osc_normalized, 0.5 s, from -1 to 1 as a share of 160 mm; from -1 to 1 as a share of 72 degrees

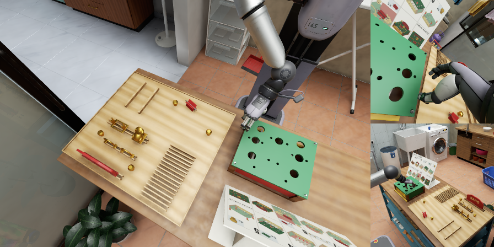R 524 -78 145, 5 4 -100, 94 -35 4, 48, tips 13 9 105, 20 70 105, 5 70 105, -9 34 55. Base. Camera 922 -123 748, -42 -25 -88, -47 88 -3

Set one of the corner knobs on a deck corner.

[0.213, -0.598, -0.325, -0.005, 0.024, -0.250, -0.20, 0.000, 0.000, 0.000, 0.000, 0.000, 0.000, 0.000, 0.000, 0.000, 0.000, 0.000, 0.000, 0.000, 0.000, 0.000]
